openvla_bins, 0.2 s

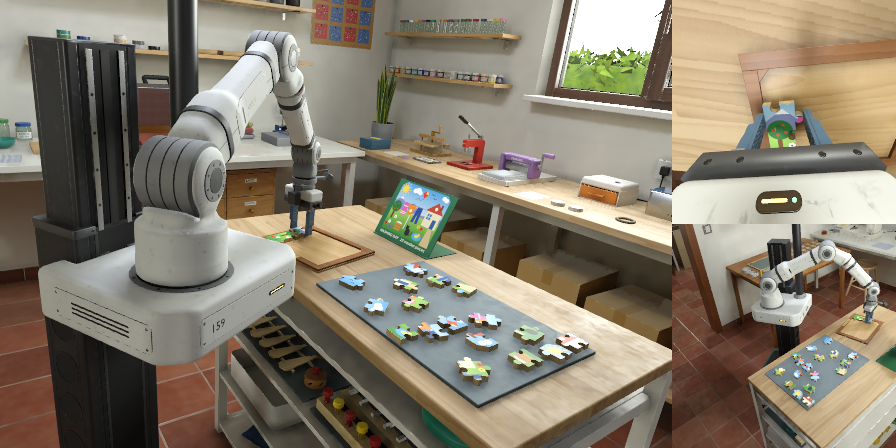R -101 12 1457, -9 95 31, 71 28 -65, 54. Base. Camera 507, 8 -95 -31

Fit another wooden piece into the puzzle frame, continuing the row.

128 130 129 128 128 128 101 128 128 128
